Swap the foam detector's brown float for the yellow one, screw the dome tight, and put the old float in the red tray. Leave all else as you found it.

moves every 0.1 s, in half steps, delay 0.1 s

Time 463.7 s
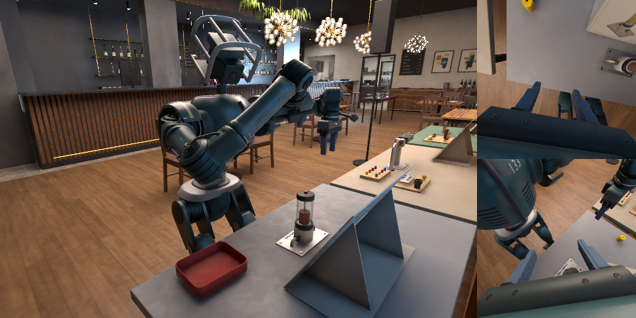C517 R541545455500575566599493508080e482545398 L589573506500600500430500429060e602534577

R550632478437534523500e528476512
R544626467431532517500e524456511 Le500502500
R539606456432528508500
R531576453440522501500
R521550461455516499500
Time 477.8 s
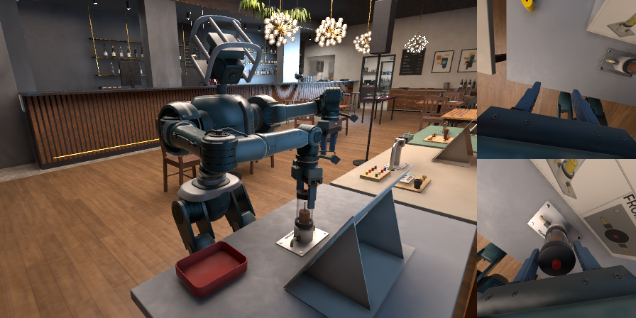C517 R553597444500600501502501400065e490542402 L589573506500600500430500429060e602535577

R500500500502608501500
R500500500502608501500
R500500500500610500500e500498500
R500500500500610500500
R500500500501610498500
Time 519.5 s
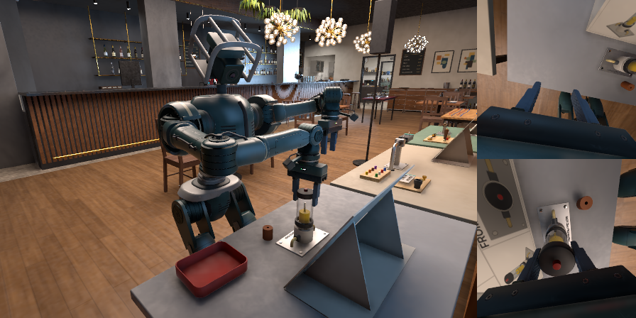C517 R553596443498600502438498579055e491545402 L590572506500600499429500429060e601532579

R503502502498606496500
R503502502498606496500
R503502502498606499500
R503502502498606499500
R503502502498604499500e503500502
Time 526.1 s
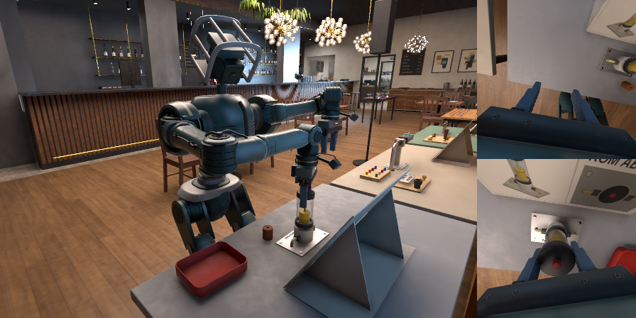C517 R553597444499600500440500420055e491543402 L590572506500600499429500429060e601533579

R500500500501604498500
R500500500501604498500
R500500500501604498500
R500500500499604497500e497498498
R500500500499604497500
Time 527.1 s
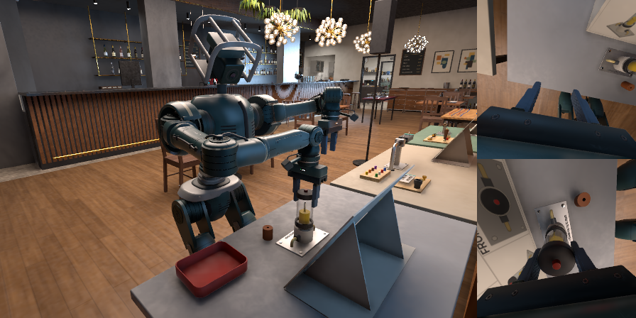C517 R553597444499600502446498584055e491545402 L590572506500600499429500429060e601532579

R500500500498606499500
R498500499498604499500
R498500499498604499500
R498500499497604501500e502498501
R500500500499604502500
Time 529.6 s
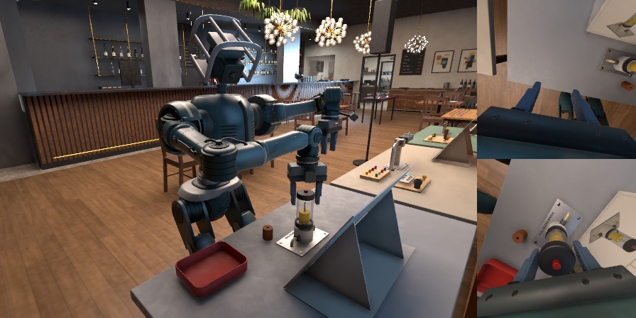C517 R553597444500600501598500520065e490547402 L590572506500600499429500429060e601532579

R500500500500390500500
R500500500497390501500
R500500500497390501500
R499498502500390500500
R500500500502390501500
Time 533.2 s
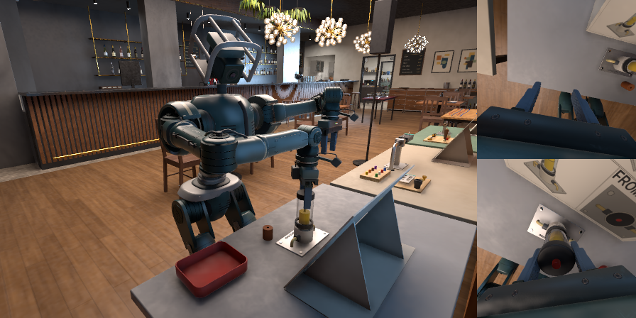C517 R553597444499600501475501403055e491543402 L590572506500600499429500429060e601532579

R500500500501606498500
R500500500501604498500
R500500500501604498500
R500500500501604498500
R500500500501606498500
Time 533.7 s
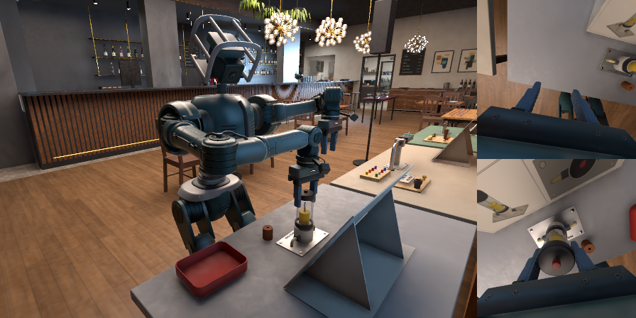C517 R553598444499600501406499466055e491544402 L590572506500600499429500429060e601532579

R500500500501604498500
R500500500499604497500
R498500499499604497500
R498500499499604497500e497498498
R498500499499604497500
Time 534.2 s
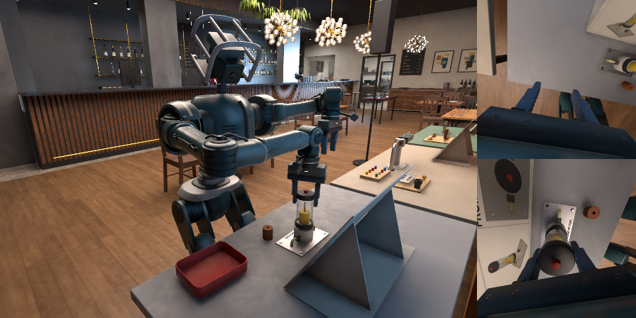C517 R553598444499600501419498558055e491545402 L590572506500600499429500429060e601532579

R498500499499604497500
R498500499498606499500
R498500499498606499500
R498500499498604499500
R498500499498604499500
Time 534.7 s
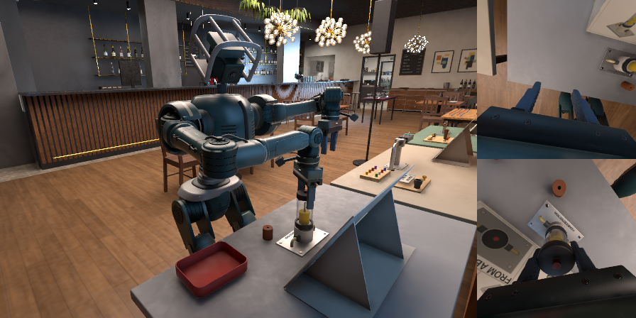C517 R554598444499600502502498600055e491546402 L590572506500600499429500429060e601532579

R497500501498604499500
R497500501500606500500
R497500501500604500500e500500500
R497500501500604500500
R499500502500604500500
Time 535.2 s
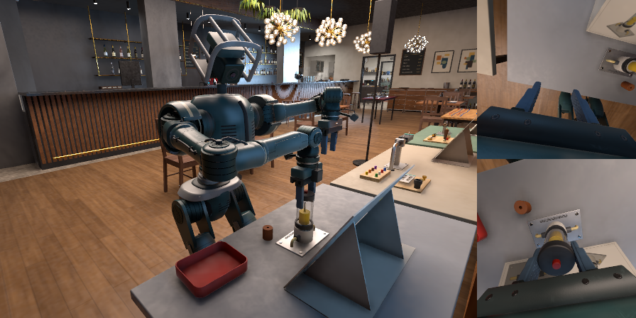C517 R554598443500600501584500555055e490547402 L590572506500600499429500429060e601532579

R499500502500604500500
R499500502501604498500
R499500502501600498500
R499500502501584498500
R501500503501564498500
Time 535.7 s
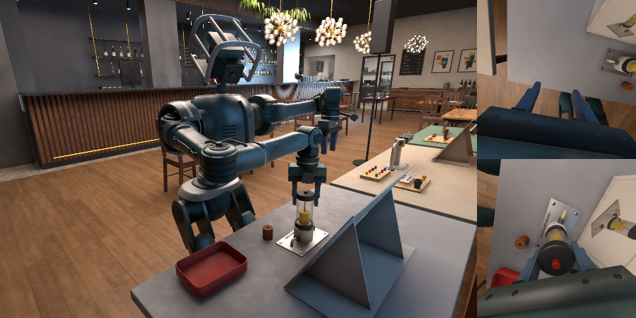C517 R553598443499600501594501465055e491549403 L590572506500600499429500429060e601532579

R501498503501542498500
R501498503501522498510
R501498503500508500500
hold
R501500498
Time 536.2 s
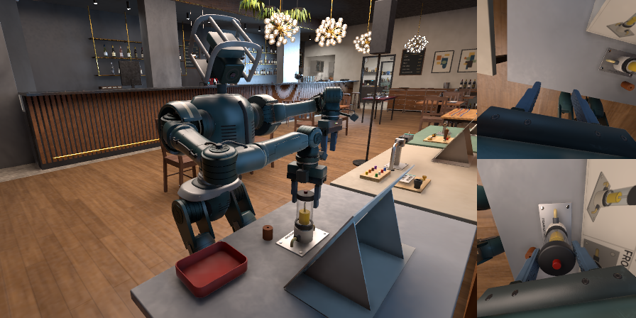C517 R553598444499600501581501441065e491549403 L590572506500600499429500429060e601532579

R499502497501494498500 L500500500
R500500500500462500500
R500500500500424500500
R500500500500408500500
R500500500500406500500
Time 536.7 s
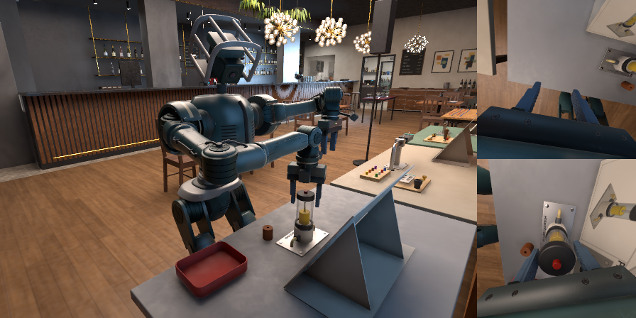C517 R553598444499600501597501474065e490549403 L590572507500600499429500429060e601532579

R500500500498404499500
R500500500498404499500
R500500500499406502500
R500500500499404502500
R500500500500404500500
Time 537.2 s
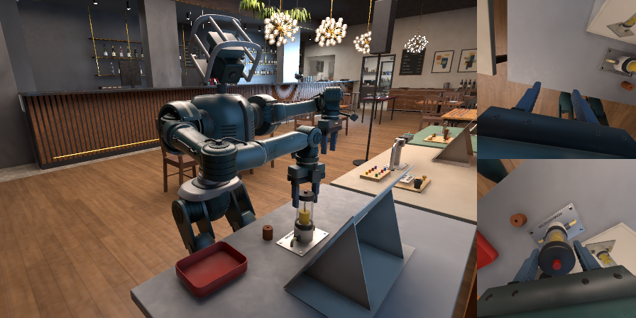C517 R553598444499600501581500559065e491547402 L590572506500600499429500429060e601532579

R500500500500406500500
R500500500500404500500
R500500500500410500500
R498500499500444500500
hold
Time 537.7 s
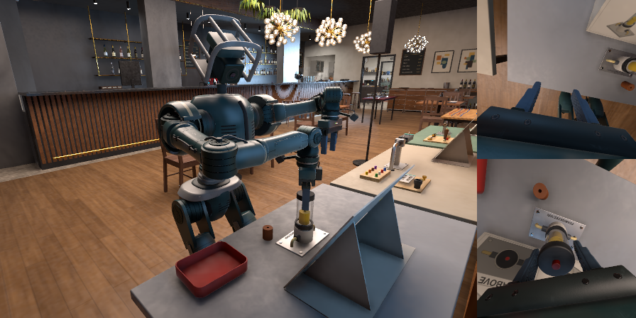C517 R553598444500600501511499599065e490546402 L590572507500600499429500429060e601532579

R500500500
hold
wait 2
R501500498500500500484
hold
hold
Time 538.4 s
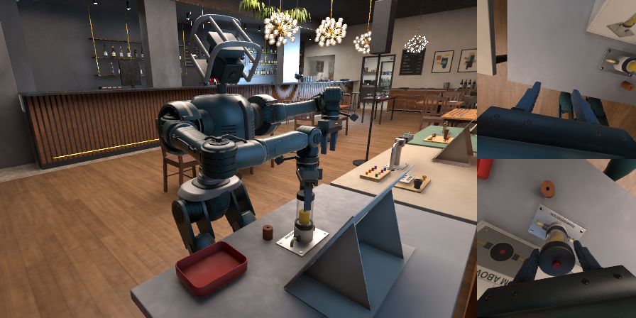C517 R553598443500600501507499600057e490546402 L590572507500600499429500429060e601532579

hold
R501498498500506500500
R501498498500540500492
R501500498500578500500
R501500498500596500500
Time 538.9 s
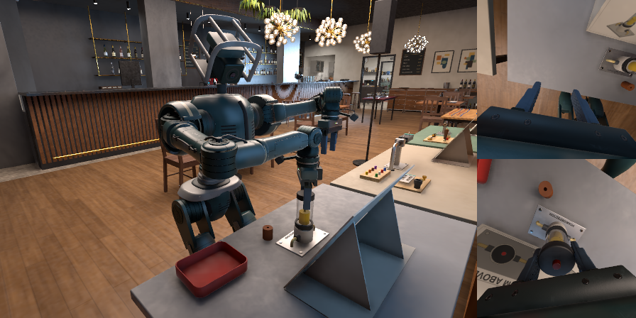C517 R553598444500600501527499596055e490546402 L590572507500600499429500429060e601532579

R501500498500598500500
R501500498500598500500
R501500498501598498500
R501500498501596498500e498500499
R501500498501596498500
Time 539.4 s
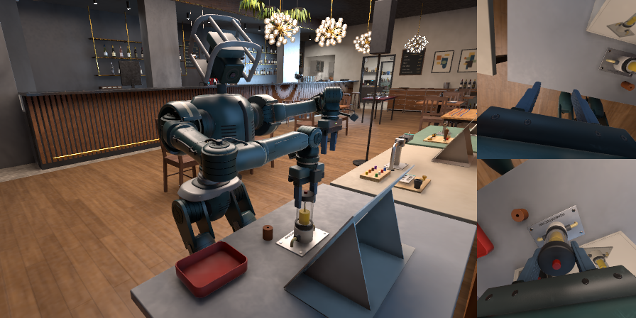C517 R553598444499600501592500539055e491548402 L590572507500600499429500429060e601532579

R501498498501586498500
R501498498501572498500
R501498498499554497500
R501498498499544497500
R501498498499532497500
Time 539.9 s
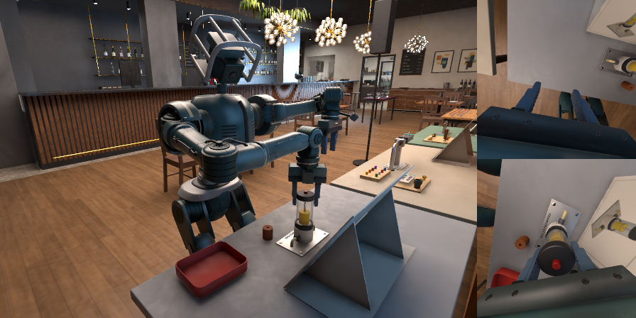C517 R553598444499600501597501475055e491548403 L590572507500600499429500429060e601532579

R501498498499524497500
R501498498499514497500
R500500500500510500500
hold
hold
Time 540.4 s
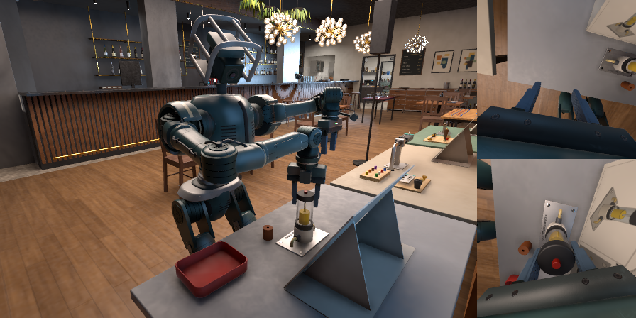C517 R553598443500600501593501463055e490549402 L590572506500600499429500429060e601532579

R500500500500506500515
hold
hold
hold
hold
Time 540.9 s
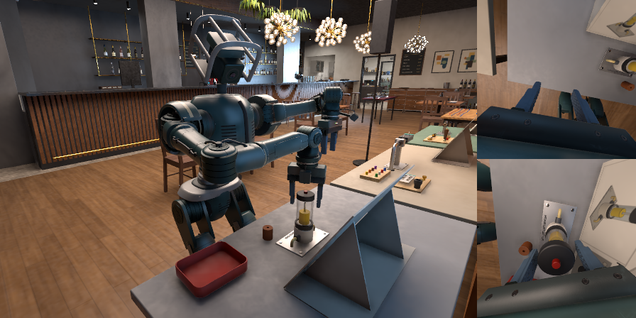C517 R553598443500600501592501461070e490549402 L590572507500600499429500429060e601532579

hold
R500492500
R500476500
R500450500
R499420502500498500500
R494418501500476500492
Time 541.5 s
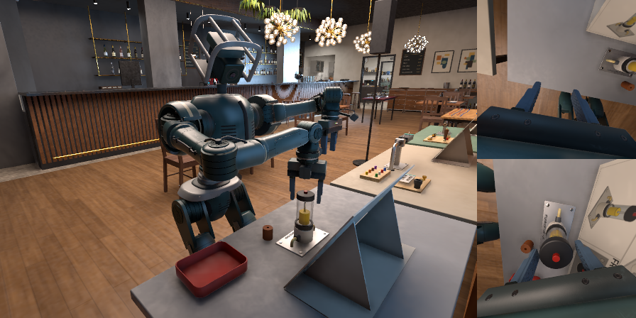C517 R553590443500600501592501461070e491544402 L590572506500600499429500429060e601532579

R487446501499438502500e493452496 Le500502500
R480478501499410502500e485464490
R477498502499402502500e484486492
R477508502500400500500 Le499498502
R479510503499398502500
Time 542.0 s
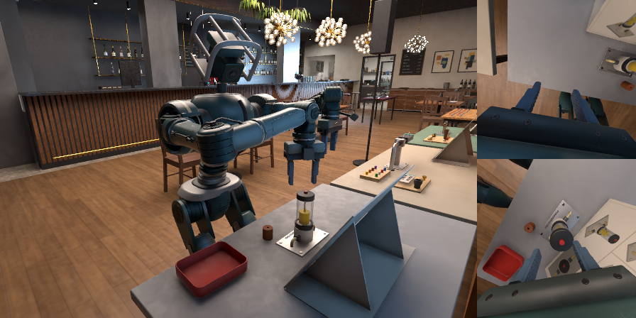C517 R549581444500600500596500527062e488537400 L590573507500600499429500429060e601533579

R479506503500398500500
R477510502499398502500
R478508500499398502500
R477508502499398502500
R477508502500398500500
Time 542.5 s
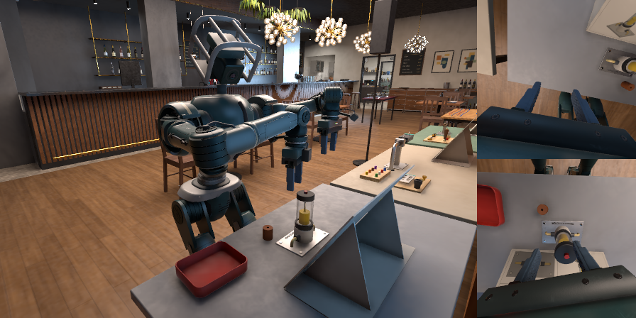C517 R543583444500600500535500594062e484539398 L590572506500600499429500429060e601532579

R477508502500398500500
R479508503499400502500
R479508503499398502500
R477508502499398502500
R477508502499398502500
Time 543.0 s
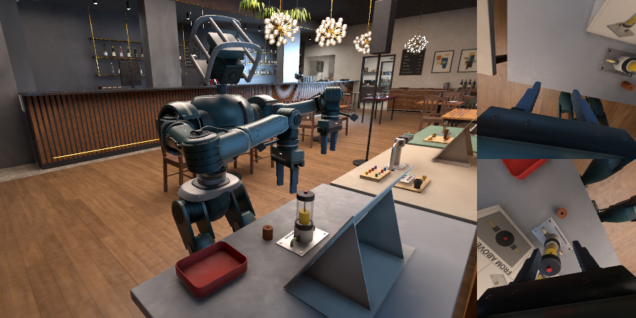C517 R537585445500600500444500583062e480541396 L590572507500600499429500429060e601532579

R477508502499398502500
R480508501499400502500
R480508501499400502500
R477508502499400502500
R477508502499398502500
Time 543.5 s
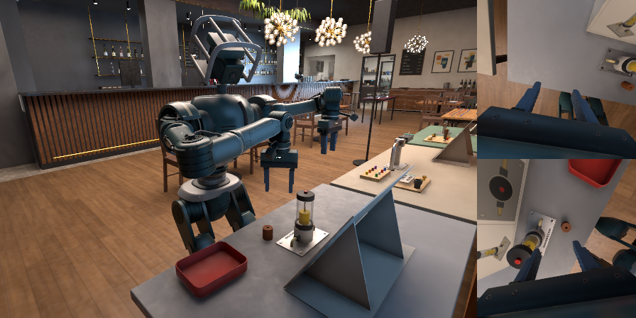C517 R531587445500600500400500504062e476543395 L590572507500600499429500429060e601532579

R477508502501398503500
R480512501501404503500
R482520502499414502500
R484534502499430502500
R489546502500450500500
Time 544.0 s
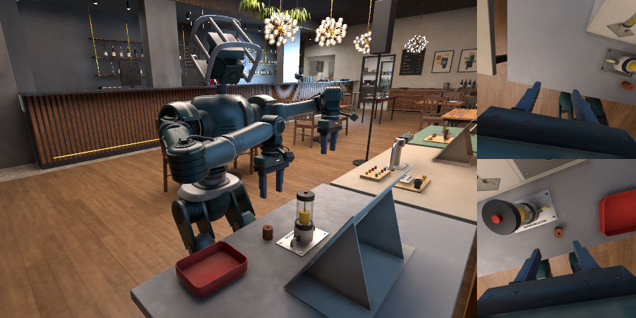C517 R526591446500600500433500426062e472546394 L590572506500600499429500429060e601532579

R494552501500468500500
R496554499500482500500
R497554501500492500500
R500554500500496500500
R500546500
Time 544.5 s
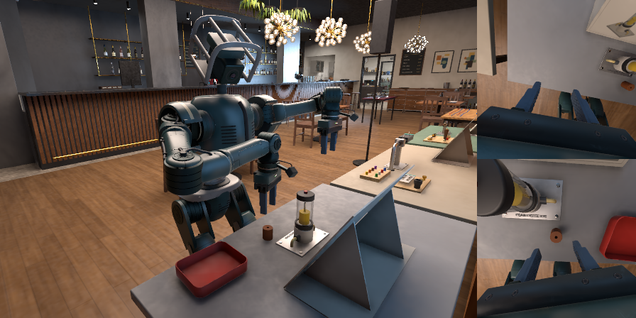C517 R524606446500600500450500413062e470554394 L590572506500600499429500429060e601532579

R500534500
R500522500
hold
hold
hold
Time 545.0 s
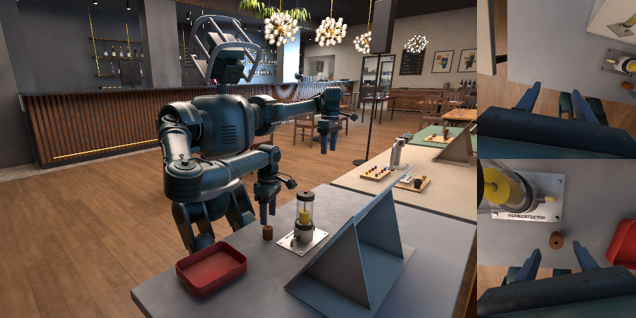C517 R524612446500600500451500413062e470557395 L590572506500600499429500429060e601532579

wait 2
R499510502
R499522502500500500490
R499538502
R499550502
R499552502
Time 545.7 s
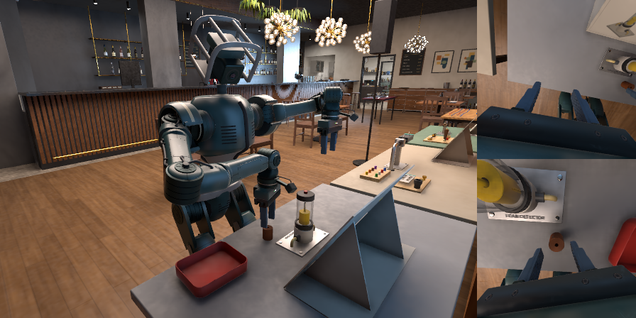C517 R524618446500600500451500413052e469560396 L590572506500600499429500429060e601532579

R500546500
R500534500
R500522500
R500510500
hold
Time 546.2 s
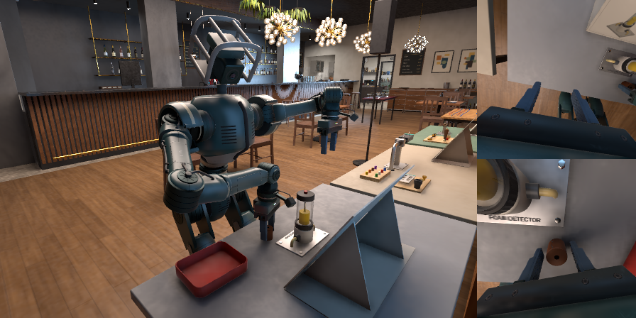C517 R524628447500600500451500413052e469564397 L590572506500600499429500429060e601532579

hold
R500500500500500500475
hold
hold
hold
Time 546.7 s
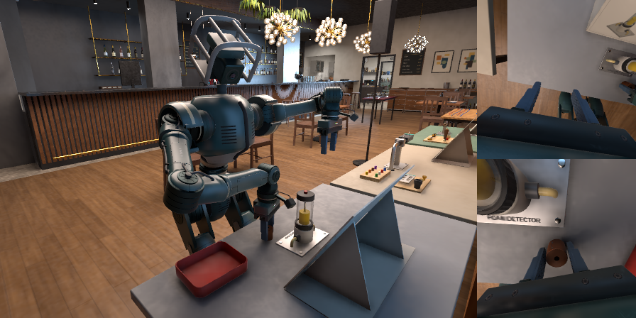C517 R524628447500600500451500413032e469564397 L590572506500600499429500429060e601532579

hold
hold
R500498500500500500495
hold
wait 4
R500486500
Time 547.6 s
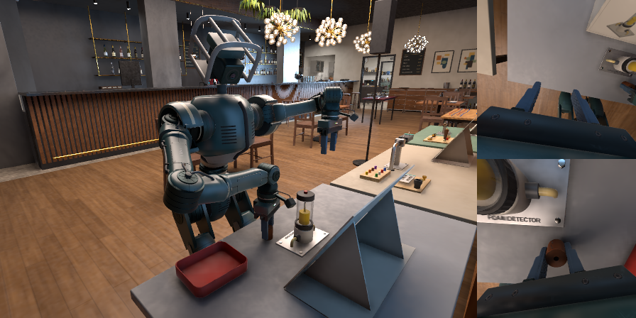C517 R524628447500600500451500413032e469564397 L590572506500600499429500429060e601532579

R500466500
R500434500
R494412494
R471416471500502500500
R445436449500506500500
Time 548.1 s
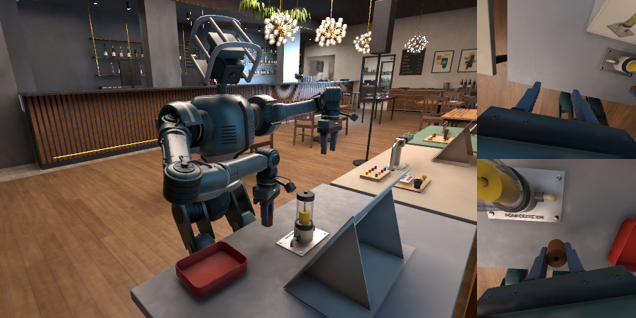C517 R522610444500600500450500413032e466555393 L590572507500600499429499429060e601532579

R427470430502508501500
R417496419501508503500
R412508415499508502500
R413508418500506500500
R416508420500506500500
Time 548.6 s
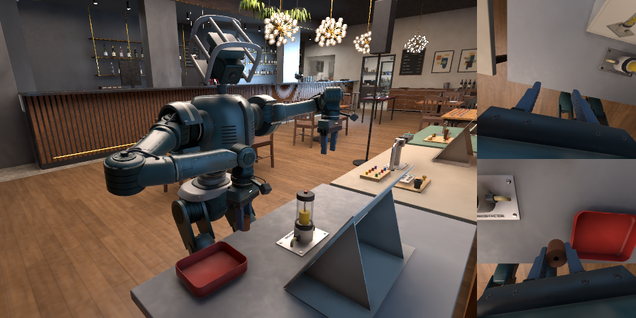C517 R500608423500600500444501417032e431549393 L590572506500600499429499429060e601532579

R419508423499508502500
R430506432499508502500
R444506446
R464504464500502500500
R478502478500502500500
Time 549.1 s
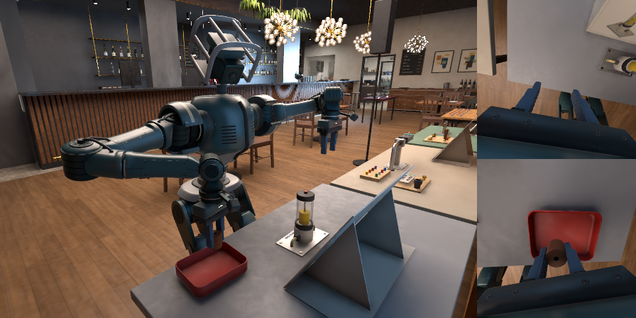C517 R483609407500600500440501420032e408544402 L590572507500600499429500429060e601532579

R491500489
hold
R500500500
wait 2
R500512500
R500528500
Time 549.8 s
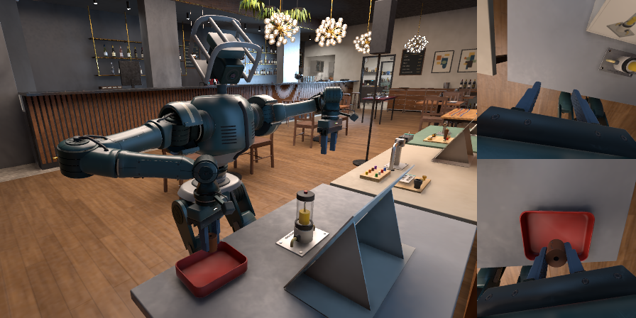C517 R481609406500600500440500420032e407544403 L590572506500600499429500429060e601532579

R500542500
R500552500
R500554500
R502552501
R502538501
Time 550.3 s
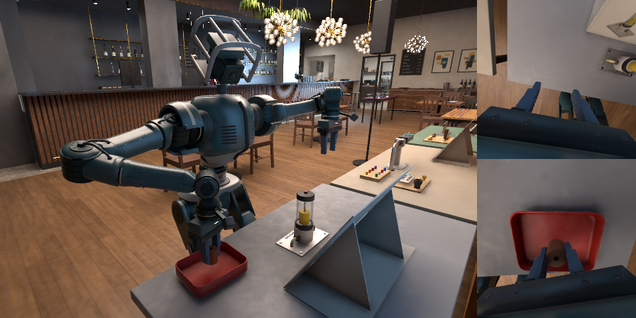C517 R481622406500600500440500420032e409547402 L590572506500600499429500429060e601532579

R500524500
R500510500
R500504500
hold
hold
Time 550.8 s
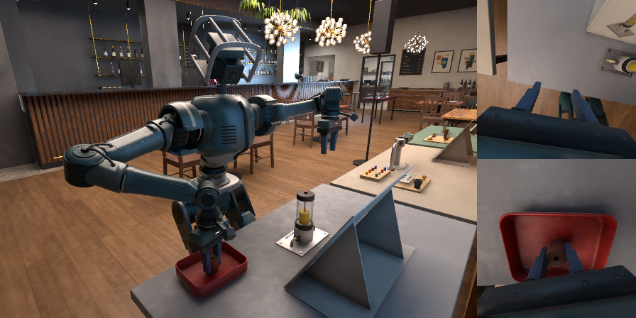C517 R481627406500600500440500420032e410548401 L590572506500600499429500429060e601532579

R500500500500500500516
hold
hold
hold
R500498500
R500484500
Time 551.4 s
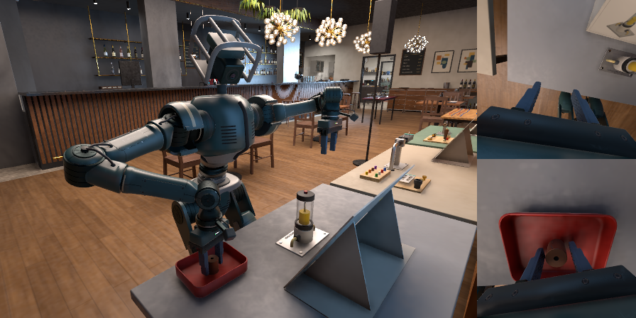C517 R481627406500600500440500420048e410548401 L590572506500600499429500429060e601532579

R500466500
R500436500
R502410501500500500532
R508394503
R516388505e508474491
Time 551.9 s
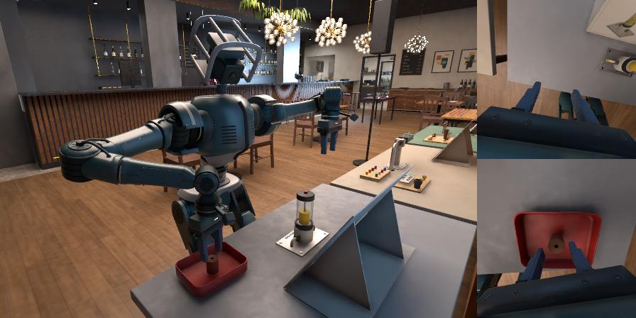C517 R482611406500600500440500420055e407544403 L590572506500600499429500429060e601532579

R522388507499502502500
R526394508
R526410508
R523428505
R516450505
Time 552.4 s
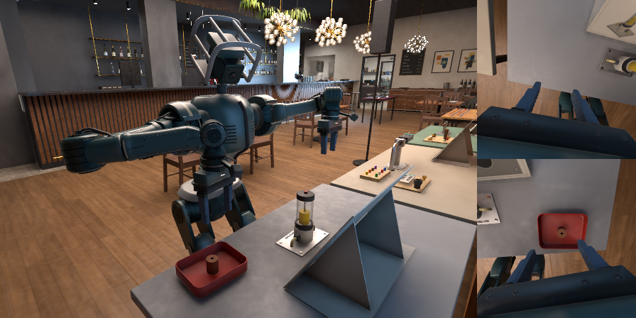C517 R488583408500600500440500420080e415539398 L590572507500600499429500429060e601532579

R508470503
R504486501
hold
hold
hold
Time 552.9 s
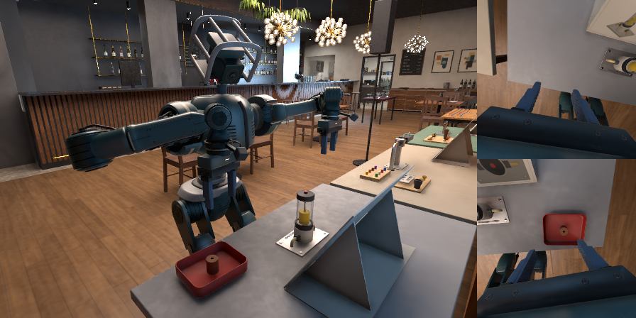C517 R490577408500600500439500420080e417538397 L590572506500600499429500429060e601532579

hold
hold
hold
hold
hold
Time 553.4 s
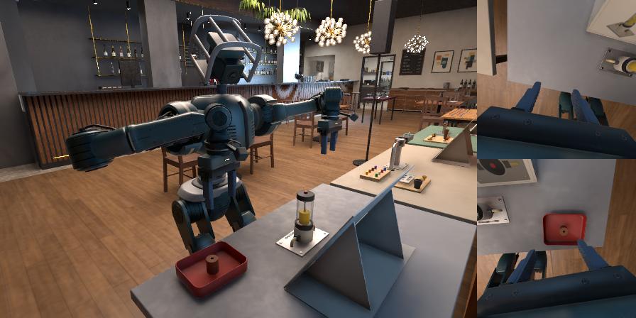C517 R490577408500600500439500420080e417538397 L590572506500600499429500429060e601532579

hold
hold
hold
hold
hold
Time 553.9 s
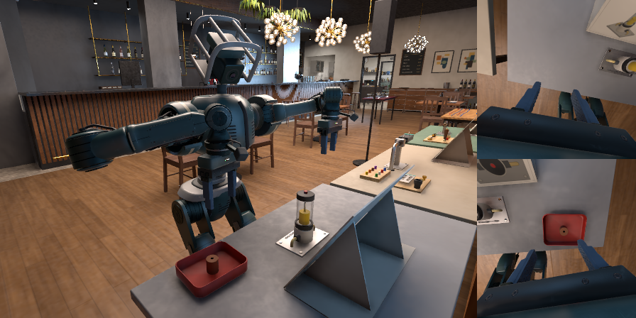C517 R490577408500600500439500420080e417538397 L590572506500600499429500429060e601532579

done
